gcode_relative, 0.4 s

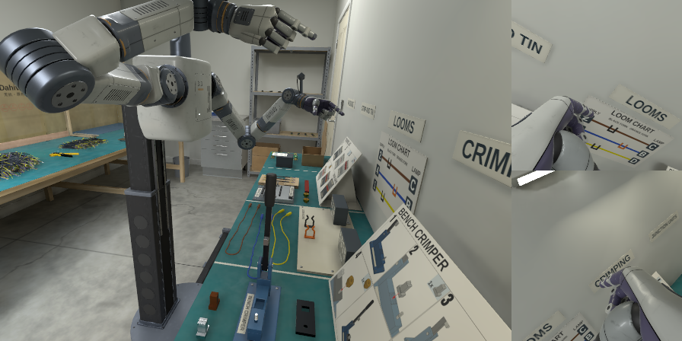R 448 -297 1426, 74 54 -39, 61 -79 6, 72, tips 15 -12 123, 15 106 124, 6 43 75, -10 40 66, -21 39 60. L 587 187 1230, 29 -89 -35, -95 -31 0, 72, tips 15 12 123, 15 -105 124, 6 -44 74, -10 -40 66, -21 -39 60. Base. Camera 476 -953 1333, -15 94 -31, 99 17 4

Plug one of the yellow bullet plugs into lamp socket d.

T1 G91 G1 X10.6 Y31.2 Z-19.8 A21.2 B2.8 C8.3 S71.9
T2 G91 G1 X0.0 Y0.0 Z0.0 A0.0 B0.0 C0.0 S71.7
